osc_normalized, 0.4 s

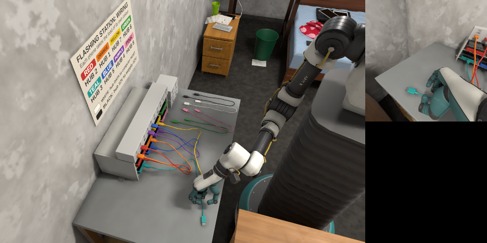R 468 -343 835, 40 25 -88, 54 -84 0, 11, tips 17 29 106, 18 65 108, 7 44 74, -10 40 66, -22 39 60. Base. Camera 846 -195 1768, -55 -35 -76, -54 84 0

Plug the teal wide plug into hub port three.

[0.048, 0.027, -0.061, 0.000, 0.000, 0.000, 0.78, 0.000, 0.000, 0.000, 0.000, 0.000, 0.000, 0.000, 0.000, 0.000, 0.000, 0.000, 0.000, 0.000, 0.000, 0.000, 0.000, 0.000, 0.000]
